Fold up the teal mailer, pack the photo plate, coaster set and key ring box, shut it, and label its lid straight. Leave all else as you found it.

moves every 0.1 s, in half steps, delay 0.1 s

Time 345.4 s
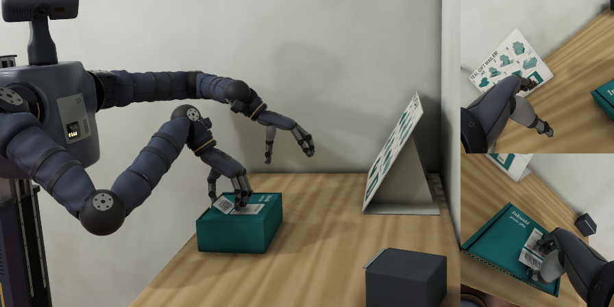C511 R494597602491600503596509473045t515511623i520570625m504573625r487574622l472576609e429583550 L535583655517598495405518527096t515512623i521396625m504394625r487393622l472396602e471539738

R494506501t500503501i501512501m500508501r500505500l500504500
R496506500i501511501m500507501
R496508500t500497500i501513500m500509500r500504500l500504500
R496508500i500512500r500503500
R496508500500500500500t500497500i500512499m500508500r500504500l500504500
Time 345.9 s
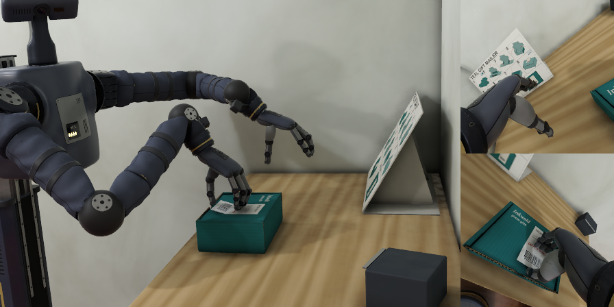C511 R492597603491600503596509474052t515514624i521580625m504581625r487580622l472582610e429583550 L535583655517598495405518527096t515512623i521396625m504394625r487393622l472396602e471539738

R496508500t500497500i500511499m500506500l500503500
R498506500498500500500t500496500i500511499m500506500r500504500
R508500497498500498500i500507500m500506501l500502500
R518492494498500496500t500496500i500505500m500506501r500503500l501501500
R522484494499502494500i500497501l500502499
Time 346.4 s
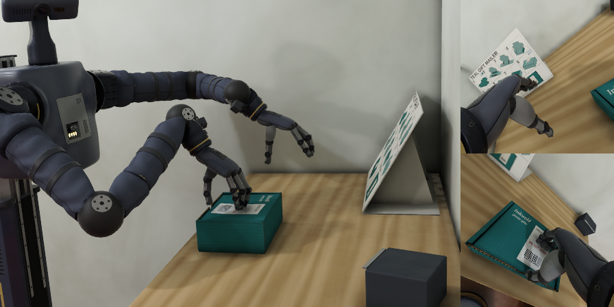C511 R492596603492600502596508474068t515508624i521594624m504589625r487586622l472588609e429584550 L535583655517598495405518527096t515512623i521396625m504394625r487393622l472396602e471539738

R520482494499500494500t500496500m500501500r500504500l500504499
R518488494497500494500i500495501m500498500l500503499
R520494494497500494500t500497500i500499500m500499500r500504500l500503499
R518504494499500494500m500499500
R514512497499500494500
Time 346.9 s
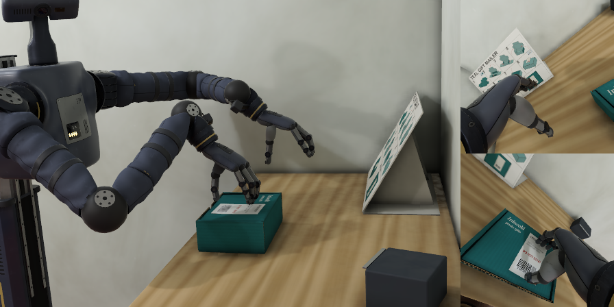C511 R497593601497600501596503473072t515504624i521590625m504592625r487591622l473592608e431581550 L535583655517598495405518527096t515512623i521396625m504394625r487393622l472396602e471539738

R508518497l500501500
R502518500500500496500
R498520500
R498520500500500498500
hold
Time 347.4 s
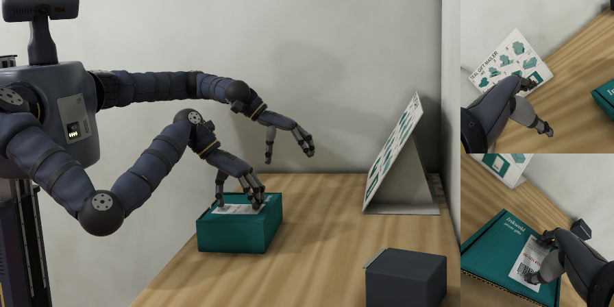C511 R500597601501600500596499474073t515503624i521591625m504591625r487592622l472593608e429583550 L536583655517598495405518527096t515512623i521396625m504394625r487393622l472396602e471539738

hold
R500514498
Rt500499500
R498512498t500498500i500501500m500501501r500501500l500501500
R498494498m500502501
R498474498500500502500t501496500i500503500m500503502r500502500l500502499
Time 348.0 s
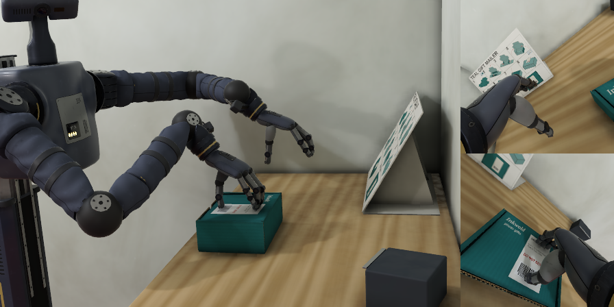C511 R500597601503600500596497474074t515502624i521591625m504591624r487592622l472593608e428583549 L535583655517598495405518527096t515512623i521396625m504394625r487393622l472396602e471539738

R497458490t500498500
R490456477500500498500t500497500i500504500m500503500r500504500l500504498e506478479
R479462446498500496500t500497500m500503499l499505498
R468470417497500492500t500496500i500504500m500504499r500504500l499506498
R461474401499500492500t500496500i500504500m500504499r501504500l499506497
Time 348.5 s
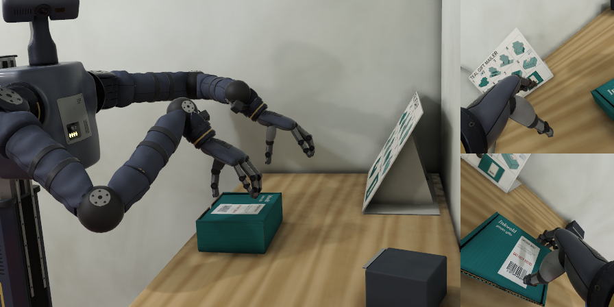C511 R497588595504600499596496474084t515497624i521596625m504596626r487596622l473594607e429580544 L536583655517598495405518527096t515512623i521396625m504394625r487393622l472396602e471539738

R461476399497500492500t500497500m500503500r501504500
R474484396497500494500t500497500i500503500m500504500r500504500l500504498
R486492391498500496500t500497500i500503500r500503500l499505498e427482430
R495498384500500496500t500497500i500503500m500504500r500503500l499505497e426476437
R499500382500500496500t500497499i500503499m500504500r500504500l500504498
